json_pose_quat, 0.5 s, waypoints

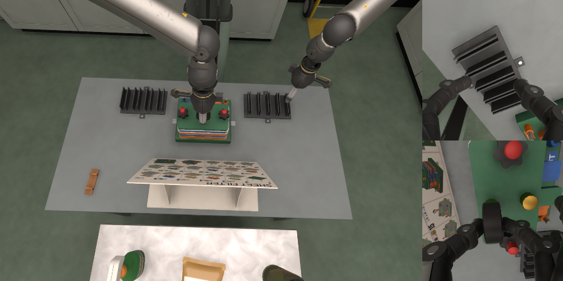R 493 6 205, -4 0 -100, -100 0 4, 14, tips 0 -16 144, 23 77 145, 0 15 147, -23 79 145. L 361 342 154, 0 0 -100, 85 -53 0, 49, tips 0 35 145, 23 -102 129, 0 -33 146, -23 -100 131. Base. Camera 869 26 906, -37 1 -93, -3 100 3
{"right": {"position": [0.493, 0.006, 0.205], "rotation": [0.014, 0.706, -0.708, -0.015], "gripper": 0.014, "thumb": [0.000, -0.016, 0.144], "index": [0.023, 0.077, 0.145], "middle": [0.000, 0.015, 0.147], "ring": [-0.023, 0.079, 0.145]}, "left": {"position": [0.361, 0.342, 0.154], "rotation": [0.001, 0.873, 0.487, 0.000], "gripper": 0.049, "thumb": [0.000, 0.035, 0.145], "index": [0.023, -0.102, 0.129], "middle": [0.000, -0.033, 0.146], "ring": [-0.023, -0.100, 0.131]}, "base": [0.000, 0.000, 0.000]}

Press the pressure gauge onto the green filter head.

{"right": {"position": [0.493, 0.005, 0.200], "gripper": 0.000, "thumb": [0.000, 0.002, 0.136], "index": [0.023, 0.078, 0.145], "middle": [0.000, -0.013, 0.133], "ring": [-0.023, 0.080, 0.144]}, "left": {"gripper": 0.050, "ring": [-0.023, -0.103, 0.129]}}
